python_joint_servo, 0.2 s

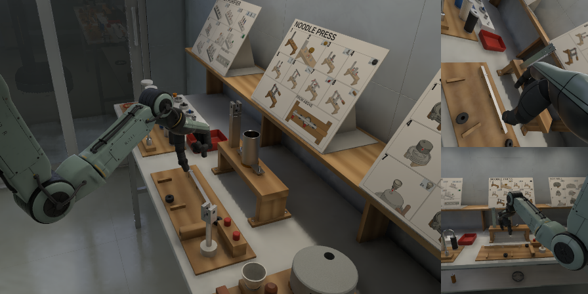R joints -29 9 108 -4 -76 -11, 568 262 147, 13 -13 -98, 81 58 3, 47, tips 20 12 149, 20 103 150, 8 52 90, -14 48 80. Torso joints 745. Camera 280 -692 746, 32 81 -49, 94 -35 2
arm.servo_j([-0.506, 0.150, 1.878, -0.072, -1.331, -0.185])
arm.gripper.move(0.047)
arm.move_thumb(0.020, 0.012, 0.149)
arm.move_index(0.020, 0.103, 0.150)
arm.move_middle(0.008, 0.052, 0.090)
arm.move_ring(-0.014, 0.048, 0.080)
torso.move(0.745)

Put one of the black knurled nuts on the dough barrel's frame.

arm.servo_j([-0.528, 0.093, 1.894, -0.081, -1.307, -0.097])
arm.gripper.move(0.034)
arm.move_thumb(0.020, 0.021, 0.149)
arm.move_index(0.020, 0.092, 0.150)
